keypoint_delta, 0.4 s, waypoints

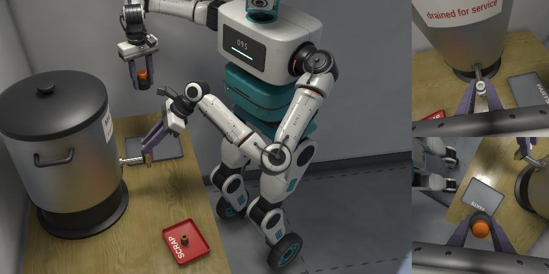R -234 797 1213, 0 100 0, -84 0 -55, 47. L -204 873 964, -66 75 -9, -14 0 99, 23. Base. Camera 1837, -1 66 75, 100 1 0

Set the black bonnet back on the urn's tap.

R500499500492501495508501505 L500500500496500525503500475 B500500500
